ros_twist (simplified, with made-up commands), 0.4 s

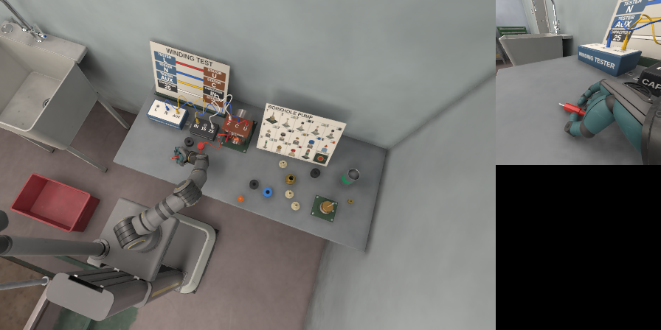R 474 85 -1, -42 57 -71, 81 59 0, 10, tips 15 23 90, 15 56 91, 6 37 63. Base. Camera 127 -429 1416, 30 9 -95, 34 -94 2

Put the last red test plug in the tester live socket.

twist: {linear: {x: 0.000, y: 0.000, z: 0.000}, angular: {x: 0.00, y: 0.00, z: 0.00}}
gripper: {position: 0.010}
thumb: {thumb_x: -0.001, thumb_y: -0.012, thumb_z: 0.000}
index: {index_x: 0.001, index_y: -0.011, index_z: 0.001}
middle: {middle_x: 0.000, middle_y: 0.000, middle_z: 0.000}
cmd_vel: {linear: {x: 0.000, y: 0.000}, angular: {z: 0.000}}
